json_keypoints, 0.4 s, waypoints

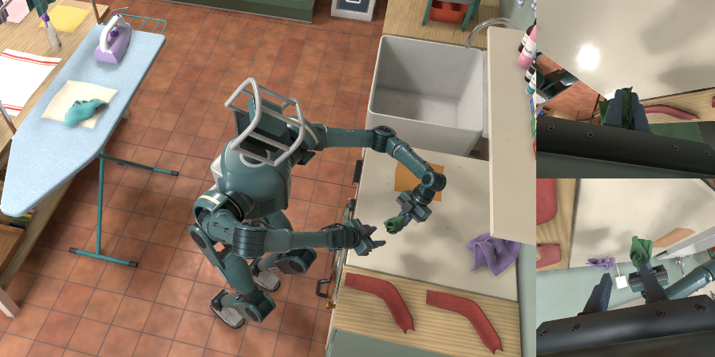R 474 70 1007, 35 75 -55, -89 46 6, 45. L 495 198 932, -17 -49 -86, 94 -33 0, 10. Base. Camera 739 -856 2458, -37 49 -79, 79 61 0
{"right": {"points": [431.1, -20.3, 1073.8, 502.4, 55.3, 1005.7, 444.9, 85.0, 1009.3]}, "left": {"points": [515.5, 256.7, 1034.3, 509.5, 193.0, 931.6, 480.7, 203.1, 931.6]}, "base": [0.0, 0.0, 0.000]}

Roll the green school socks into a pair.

{"right": {"points": [432.6, -48.3, 1084.7, 528.1, 17.2, 1028.2, 444.2, 52.4, 1005.2]}, "left": {"points": [515.7, 256.7, 1034.2, 507.1, 193.9, 931.5, 483.5, 202.2, 931.5]}, "base": [0.0, -0.1, 0.000]}
